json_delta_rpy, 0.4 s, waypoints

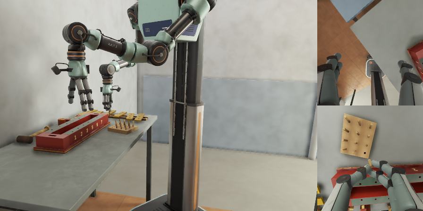R 226 -324 903, 2 9 -100, 77 63 7, 0, tips 0 -5 144, 12 10 146, -12 2 144. L 600 154 1055, 0 0 -100, 0 -100 0, 126, tips 0 75 145, 12 -74 147, -12 -74 147. Base. Camera 923 969 1222, -63 -75 -20, -77 64 2

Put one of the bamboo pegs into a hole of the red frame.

{"right": {"position": {"x": 46.6, "y": 1.4, "z": 22.6}, "rotation": {"roll": 0.1, "pitch": 0.1, "yaw": -25.0}, "thumb": {"thumb_x": 0.0, "thumb_y": 13.0, "thumb_z": -6.8}, "index": {"index_x": 0.0, "index_y": -14.8, "index_z": -6.8}, "middle": {"middle_x": 0.0, "middle_y": -6.1, "middle_z": -3.2}}, "left": {"position": {"x": 0.7, "y": 0.1, "z": -0.3}}, "base": {"forward": -0.2, "left": -0.1, "turn_left": 0.0}}
